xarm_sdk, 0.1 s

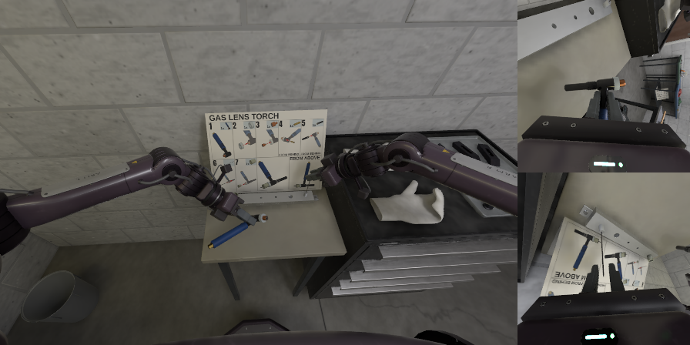R 563 -206 136, 45 46 -76, -69 72 3, 18. L 426 5 104, -21 -69 -69, -51 -53 68, 13. Base. Camera 134 -5 652, 66 -4 -75, -6 -100 0
right.set_servo_cartesian([562.8, -205.7, 136.1, 177.8, 40.1, -137.5])
right.set_gripper_position(142)
left.set_servo_cartesian([425.6, 5.2, 104.5, 135.5, -13.7, -30.6])
left.set_gripper_position(97)
base.move(0.0, 0.0, 0.0)

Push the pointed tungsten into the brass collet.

right.set_servo_cartesian([563.0, -205.4, 136.2, 177.2, 40.4, -137.9])
right.set_gripper_position(3)
left.set_servo_cartesian([425.7, 5.3, 104.7, 135.4, -13.6, -30.6])
left.set_gripper_position(2)
